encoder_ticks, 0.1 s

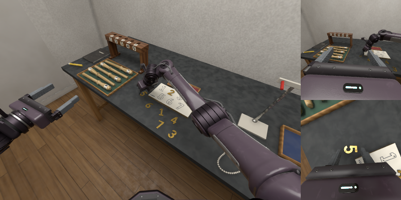R joints 61 -1 -34 38 -55 -52 -129, 713 -5 42, 37 21 -91, 50 -87 0, 63. L joints -9 15 48 135 -72 -3 -132, 466 284 283, 87 -48 -7, -49 -87 -8, 110. Torso joints 688. Camera 134 -4 597, 66 -5 -75, -7 -100 0
2741,2037,1666,2482,1424,1459,586,63,1950,2219,2593,3589,1229,2017,548,110,688

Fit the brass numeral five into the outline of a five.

2737,2035,1658,2478,1437,1466,581,63,1950,2219,2593,3589,1229,2017,548,110,688
